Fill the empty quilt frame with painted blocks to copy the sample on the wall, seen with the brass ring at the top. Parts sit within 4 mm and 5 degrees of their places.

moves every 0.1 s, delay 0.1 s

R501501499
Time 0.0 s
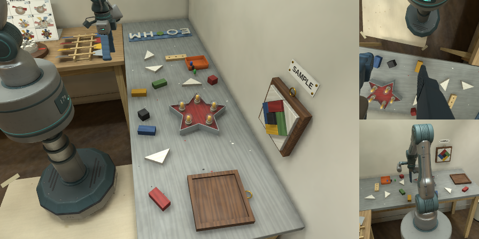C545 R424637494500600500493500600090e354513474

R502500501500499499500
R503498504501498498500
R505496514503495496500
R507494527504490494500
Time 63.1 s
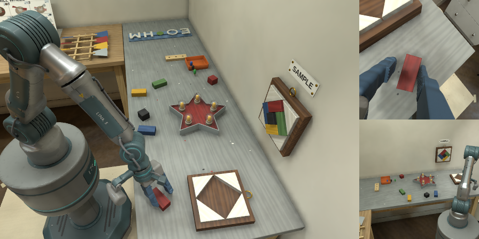C545 R483701343523594475428500431052e413566379

hold
hold
R499500500500500499477
hold
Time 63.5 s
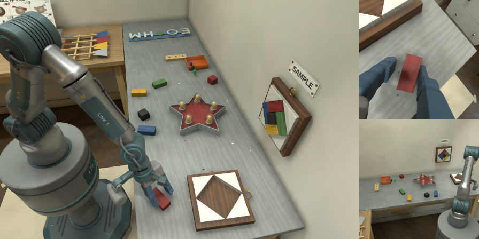C545 R483702343523594475428500431052e414566379

hold
hold
hold
hold
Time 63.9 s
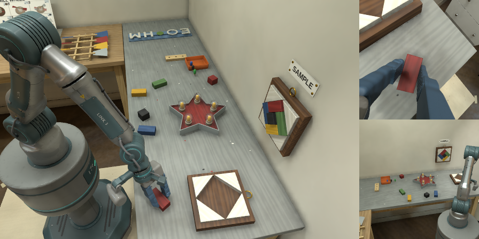C545 R483702343524594475428500431036e413566379

R499501501500500500493
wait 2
R502496501
R507489502502499499500
R519480503503498499500
R531474504504497498500
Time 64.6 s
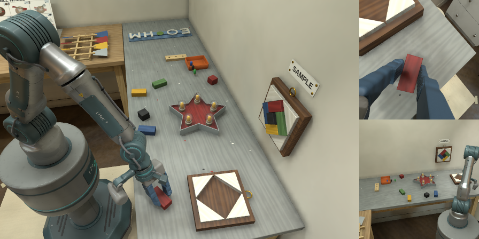C545 R485699343524594477428502431036e413565380

R546470506505496497500
R557469507505495496500
R563475508504495496500
R564483508502495497500
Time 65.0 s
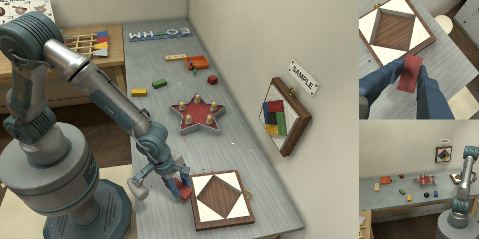C545 R505687346529595485433509427036e415566380

R564495507499495498500
R563504506497496499500
R559512506495497501500
R552514505494498502500
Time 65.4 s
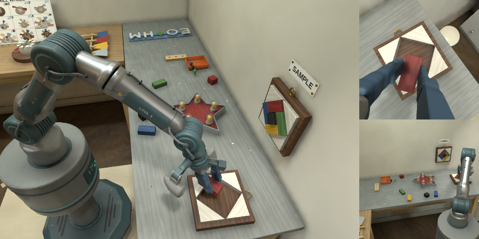C545 R532685349530594485437508423036e429576379

R539514503495498501500
R525511501496499501500
R511507500
R503505500498500500500
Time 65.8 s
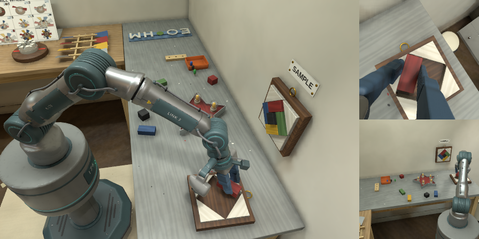C545 R547690350527594480439501421036e443590380

hold
R499501501
hold
hold
hold
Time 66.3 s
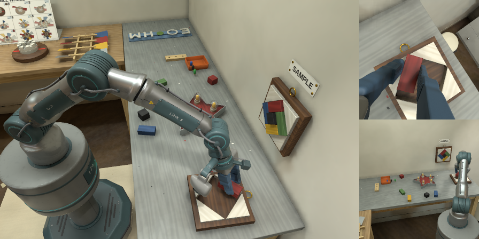C545 R547691350527594479439500421036e444591381

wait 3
R499501500
R499502500
R499504500
R498506500
R498506500
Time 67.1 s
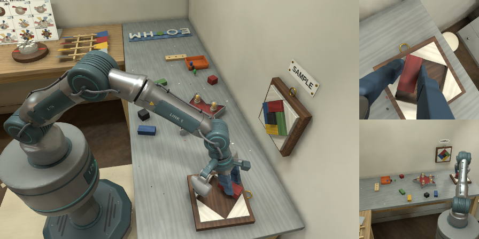C545 R547692350527594479439500421036e445591381

R499506500
R499506501
R499506501
R499505501
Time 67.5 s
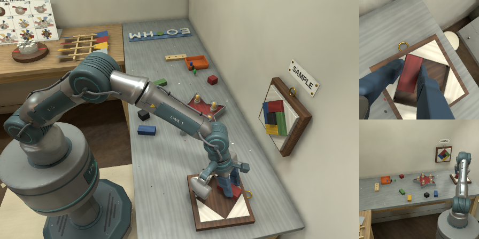C545 R547695350527594479439500421036e445592380

R500506501
R501506501
R501505501
R500503501
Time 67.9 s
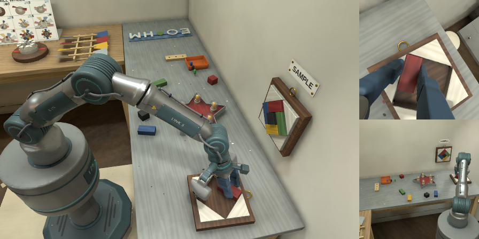C545 R548697350527594479439500421036e446593380

R499503500
hold
R499502500
hold
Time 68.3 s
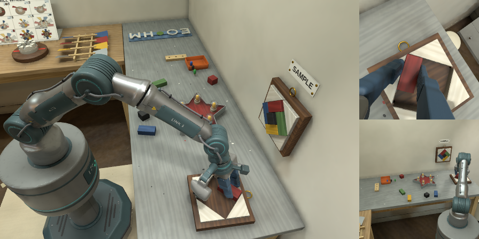C545 R548697350528594480439501421036e447594380

hold
R499500500500500500500
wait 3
R499500501500500500514
R499500501500500500509
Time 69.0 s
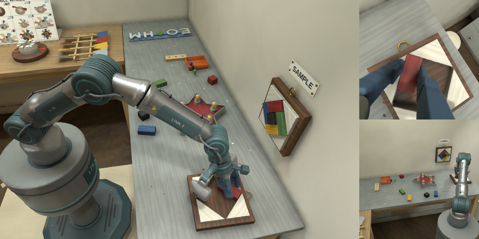C545 R548697350528594480439501421036e446594380

hold
hold
hold
R498501499
R498501498499500500500
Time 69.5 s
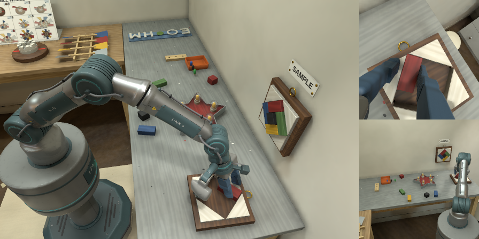C545 R548697350527594480439501421045e447594380

R498500498
hold
hold
R499497500
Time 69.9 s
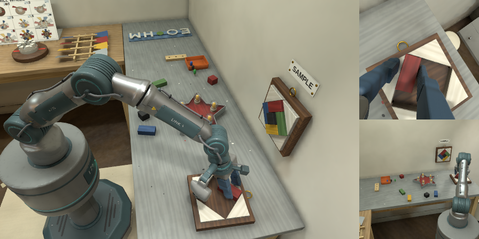C545 R547697349527594479439500421045e446594380

R499491500
R499483501
R498477503501501500500
R495473510503502499500
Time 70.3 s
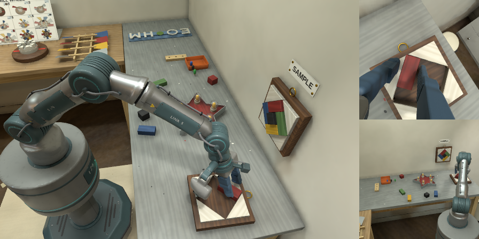C545 R547693349527594479439500421045e445592380

R492471519505504497507
R486471534508508495500
R480472547511512495500
R475477558513515495500
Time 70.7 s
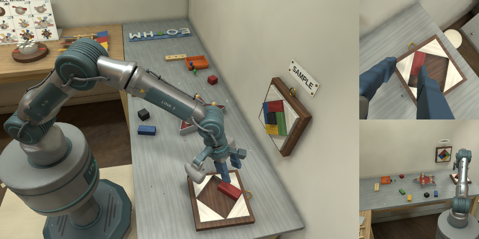C545 R543681359531594485433510427052e439584383

R473483564514517495500
R472490566514517496500
R472496566515517498500
R472500566514517499500
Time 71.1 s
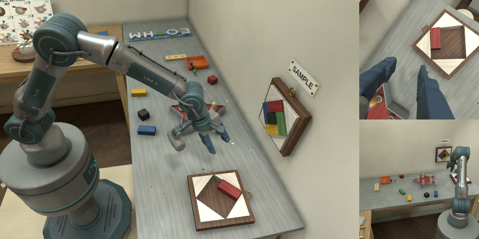C545 R533674385535594495419527448052e426572392

R472501566513518500500
R471501567512518502500
R471501566512518502500
R471501566512517502500
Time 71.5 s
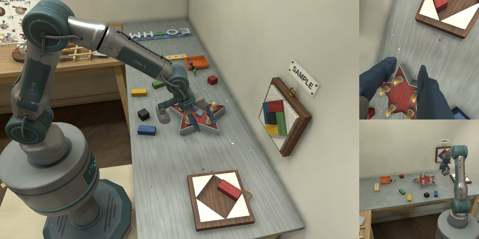C545 R521674412534594502409534477052e418566401

R471501566512517503500
R472501566512518504500
R472502566512518504500
R471501565512518504500
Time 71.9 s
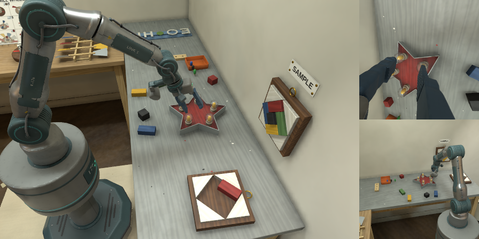C545 R510674439532594508405532506052e412564410

R471501565512517504500
R471501566512517505500
R472503566512518505500
R472507566511518505500
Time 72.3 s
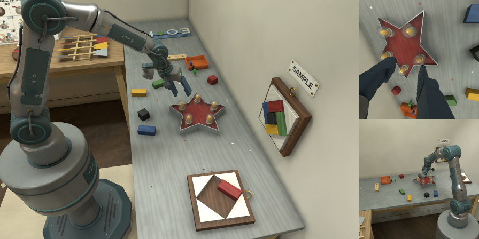C545 R498674466530594515409523535052e408563418

R471512565510517506500
R471517566509517506500
R472521565509518506500
R472523565508519505500
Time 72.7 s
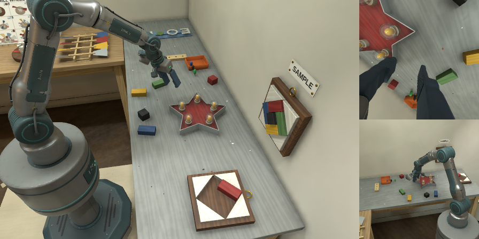C545 R487679493527594519420511560052e407566429

R472523564506518504500
R474522560505517503500
R477520553505515502500
R483517539504511501500
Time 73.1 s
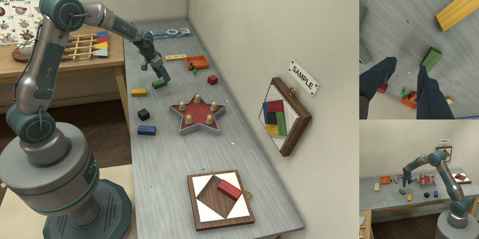C545 R476688519527594519438502579052e408574444

R489513525503507500500
R495508512501504499500
R498504504
R499502500
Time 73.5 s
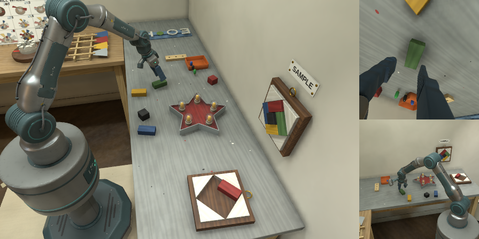C545 R472693528529594518446500584052e407579452

hold
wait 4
R499500498
hold
hold
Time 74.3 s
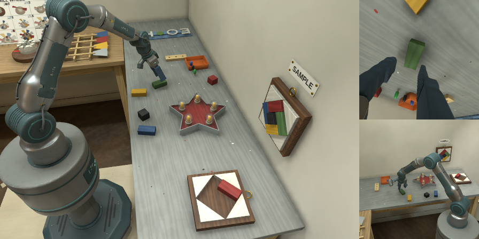C545 R472693528529594518446500584052e407579453

hold
R499502499
R499505499
R500511499500502500500
R500515499
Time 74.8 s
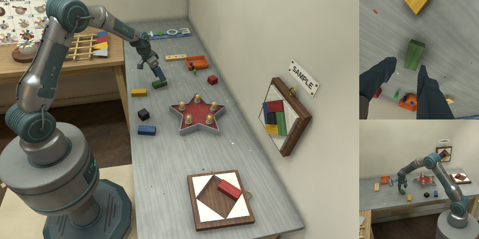C545 R472694528529594518446500584052e407579453

R500518498500502500500
R500516497
R500512497
R500507498
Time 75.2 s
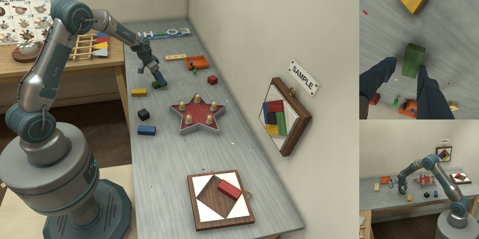C545 R472701528529594517449500586052e409582455

R500503499
hold
hold
R499500499501500500477
hold
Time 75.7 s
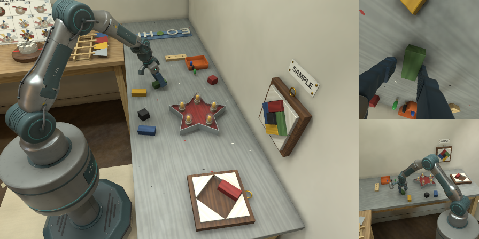C545 R473703527529594517449500586052e410583456

hold
hold
hold
hold
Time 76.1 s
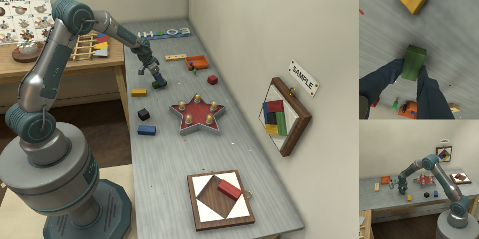C545 R473703527529594518449499586036e410583456

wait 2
R500495496
R502490491501499500500
R507482479502498501500
R511477466502497502500
R518469450501497502500
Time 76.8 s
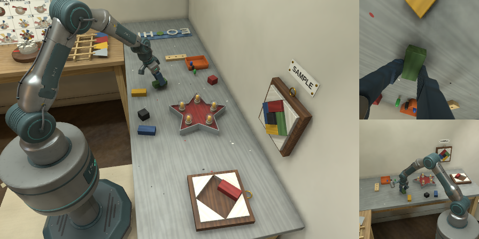C545 R474699524528594520448498585036e410579452

R522466439500497501500
R524464432499497499500
R525465430497497498500
R525467429495497498500
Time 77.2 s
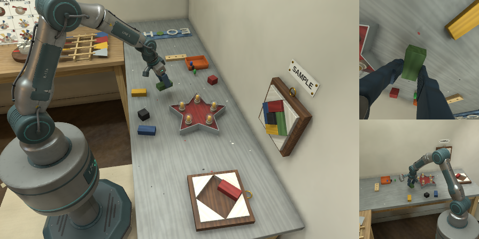C545 R483685500527594523443496582036e408569434

R526470429494497498500
R526477429493497497500
R526483429493497497500
R526491428493498497500
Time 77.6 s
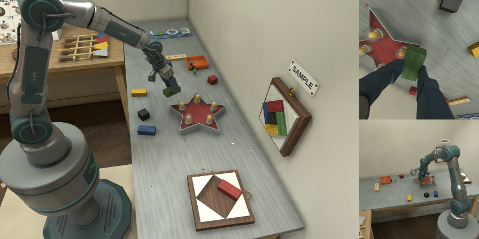C545 R493673472529594519439503579036e405562419

R526497428493498497500
R525501429492498498500
R526501429492497498500
R526501429493497498500
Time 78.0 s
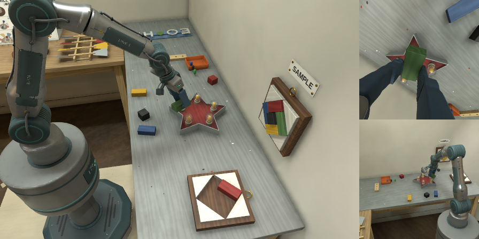C545 R504670443531594512436512576036e406561410

R526501428493498498500
R526501428493498498500
R526502429492497498500
R526507429493497499500
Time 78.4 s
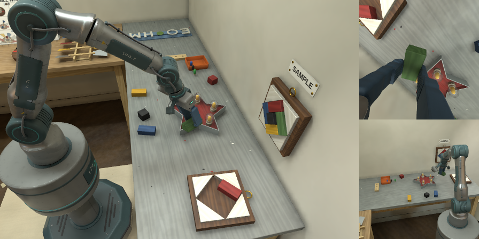C545 R515670414533594505433519572036e411563402

R526512429494498499500
R526517429497497500500
R525520431500496502500
R525524431504495504500
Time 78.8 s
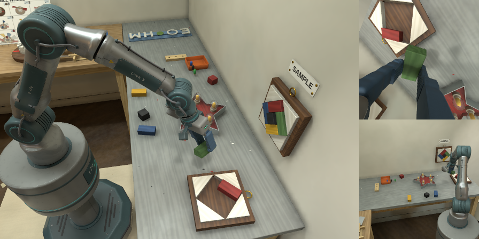C545 R526674385534594501430524567036e421568392

R524524433507495504500
R522523438510495505500
R519520446511496505500
R514517460511497504500
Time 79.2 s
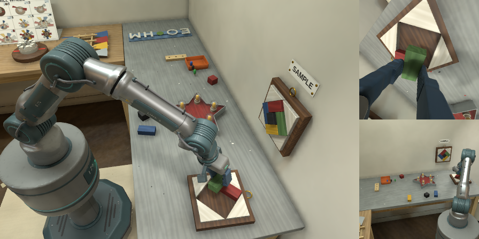C545 R536683357526596513424513563036e436583375

R509512475509497503500
R504507489506498501500
R501504497
R499502500
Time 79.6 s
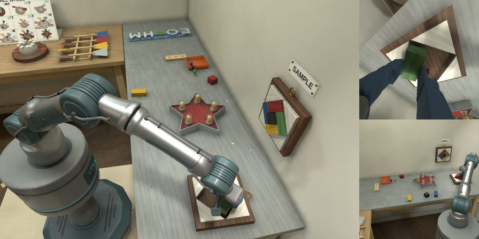C545 R541689345521594527420500561036e444598363

hold
hold
hold
hold
R498500503
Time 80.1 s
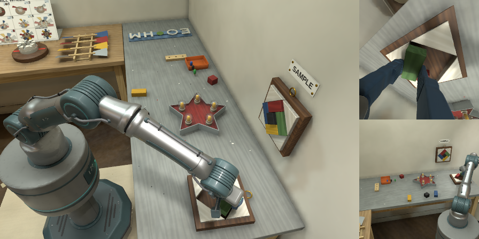C545 R541689345521594527421500561036e444599363

hold
hold
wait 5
R499501501
R499502501
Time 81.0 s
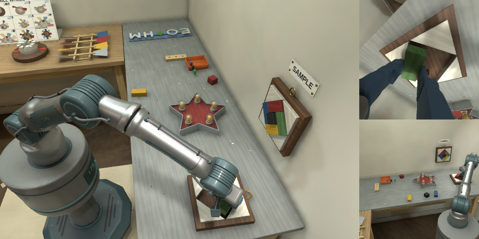C545 R541689345521594527421500561036e444598363

R500504500
R500505500
R500506500
R499506501500500500500
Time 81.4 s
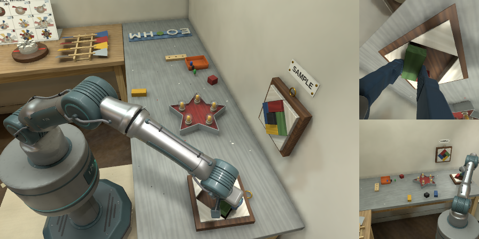C545 R541691345521594527421500561036e445599363

R499506501
R499506501
R499506501
R498506501
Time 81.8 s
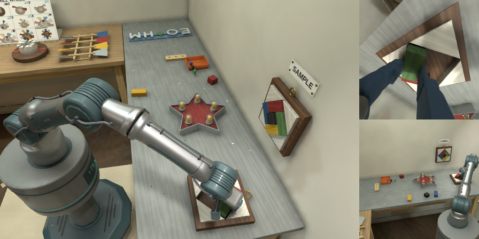C545 R541694345521594527421500561036e445600363

R498506501
R499506500
R500506500
R501505499500500500500
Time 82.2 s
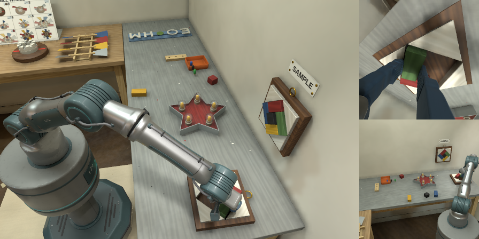C545 R541696345521594527421500561036e446601362

R500504500
hold
R499501501
hold
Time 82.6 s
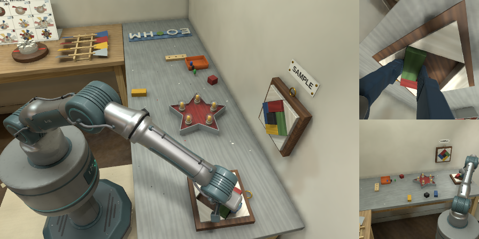C545 R542697345521594527421500561036e446602362

hold
R499501501500500500514
R499501501500500500509
hold
hold
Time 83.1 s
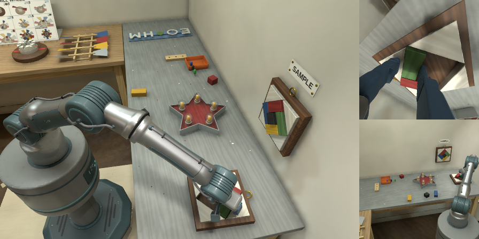C545 R542697345521594527421500561047e446602362

R498501501
R497500502
R497499503
hold
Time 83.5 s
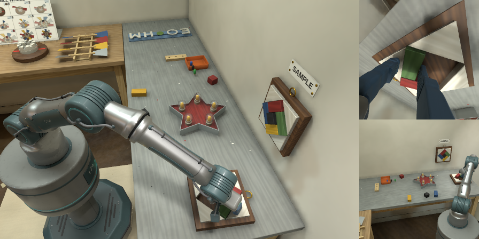C545 R541697345521594527421500561045e446602362

hold
R499500500
hold
hold
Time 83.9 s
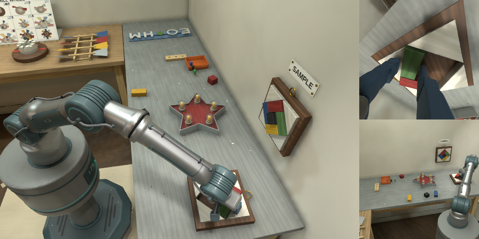C545 R541697345521594527421500561045e446602362

R499496501
R498491502499500500500
R496484505497501499500
R493480511494503497500
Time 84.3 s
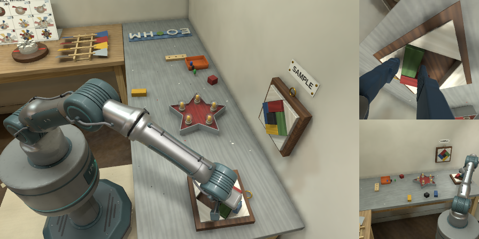C545 R541695345521594526421500561045e446601363

R486475523490505496500
R479474535488507496507
R472474547488508495500
R468478554490509495500
